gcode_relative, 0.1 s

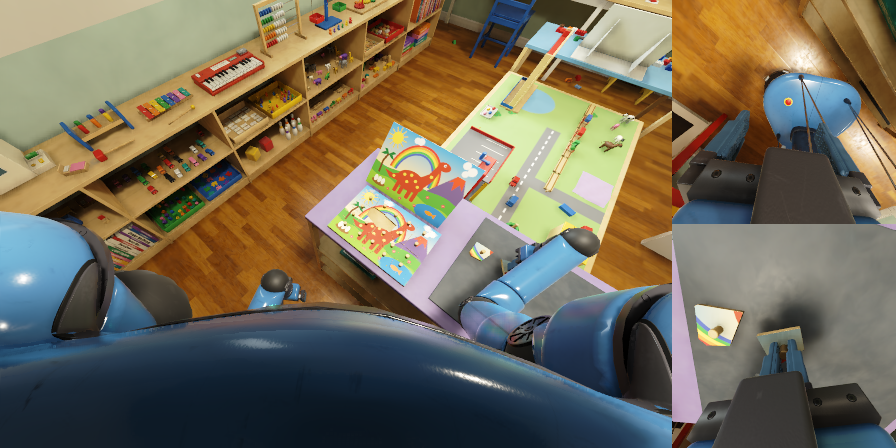R 375 -576 833, 0 0 -100, -24 -97 0, 12. L 216 190 727, 0 0 -100, 0 -100 0, 94. Base. Camera 93 6 1580, 46 5 -89, 11 -99 0

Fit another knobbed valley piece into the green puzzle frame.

T1 G91 G1 X5.2 Y14.8 Z3.6 A-0.1 B0.0 C-0.9 S0.0
